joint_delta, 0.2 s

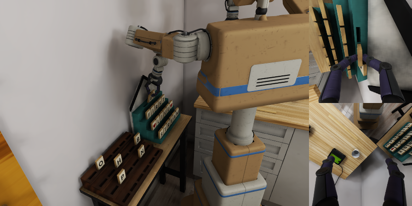R joints 127 3 -106 79 -84 39 73, 397 -101 1304, 0 0 -100, 0 100 0, 126, tips 0 -74 146, 0 74 147. L joints 94 37 -120 98 -70 -18 23, 424 372 1039, 19 26 -95, 58 75 33, 7, tips 0 11 146, 0 -13 146. Torso joints 712. Base. Camera -705 515 1646, 85 -12 -51, -18 -98 -6

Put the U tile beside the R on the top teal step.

L494499498500503493502493t500489495i500517493 B500500500
